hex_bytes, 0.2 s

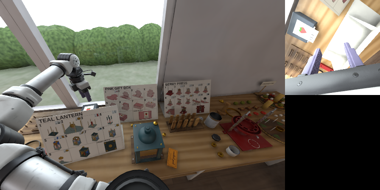R -344 378 442, -1 100 0, 83 1 -55, 52. Base. Head -7 39. Camera 676, 0 63 78, 100 0 0

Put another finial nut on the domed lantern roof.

80080080080080080085D7C461F802800800
